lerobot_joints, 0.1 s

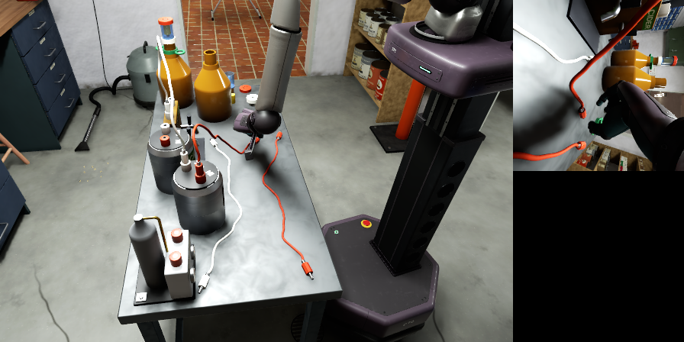R joints 17 86 7 83 80 -59 -72, 454 -252 55, -50 -47 -73, 68 -73 0, 23, tips 15 21 124, 15 73 125, 6 44 74, -10 40 66, -21 39 59. Torso joints 897. Base. Camera 754 671 726, -24 -72 -65, -95 32 0
{"j1.pos": 17.0, "j2.pos": 85.8, "j3.pos": 7.3, "j4.pos": 83.1, "j5.pos": 80.4, "j6.pos": -59.0, "j7.pos": -72.2, "grip.pos": 24, "thumb_x.pos": 14.8, "thumb_y.pos": 20.6, "thumb_z.pos": 123.9, "index_x.pos": 15.1, "index_y.pos": 72.8, "index_z.pos": 125.3, "middle_x.pos": 6.2, "middle_y.pos": 43.7, "middle_z.pos": 73.9, "ring_x.pos": -10.2, "ring_y.pos": 40.4, "ring_z.pos": 65.9, "little_x.pos": -21.3, "little_y.pos": 39.5, "little_z.pos": 59.3, "t1.pos": 896.8, "forward.pos": 0.0, "left.pos": 0.0, "turn_left.pos": 0.0}

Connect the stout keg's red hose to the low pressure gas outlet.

{"j1.pos": 18.3, "j2.pos": 89.5, "j3.pos": 7.1, "j4.pos": 80.0, "j5.pos": 79.6, "j6.pos": -57.1, "j7.pos": -69.5, "grip.pos": 10, "thumb_x.pos": 14.8, "thumb_y.pos": 31.6, "thumb_z.pos": 123.9, "index_x.pos": 15.1, "index_y.pos": 61.8, "index_z.pos": 125.3, "middle_x.pos": 6.1, "middle_y.pos": 43.8, "middle_z.pos": 74.1, "ring_x.pos": -10.3, "ring_y.pos": 40.3, "ring_z.pos": 65.9, "little_x.pos": -21.0, "little_y.pos": 39.5, "little_z.pos": 59.4, "t1.pos": 896.8, "forward.pos": -0.1, "left.pos": 0.1, "turn_left.pos": 0.0}
